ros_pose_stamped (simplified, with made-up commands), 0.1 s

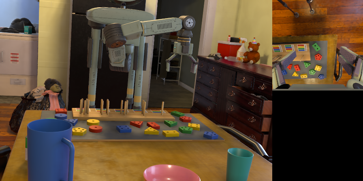R 507 269 220, 0 0 -100, 0 100 0, 120. Base. Camera 2123 -263 451, -96 19 -20, 17 98 8
pose: {position: {x: 0.5070, y: 0.2686, z: 0.2204}, orientation: {x: 0.000, y: 1.000, z: 0.000, w: 0.001}}
gripper: {position: 0.1199}
base: {forward: 0.0000, left: 0.0000, turn_left: 0.000}

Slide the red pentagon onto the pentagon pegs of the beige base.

pose: {position: {x: 0.5074, y: 0.2684, z: 0.2201}, orientation: {x: 0.000, y: 1.000, z: 0.000, w: 0.000}}
base: {forward: 0.0465, left: -0.0132, turn_left: 0.000}
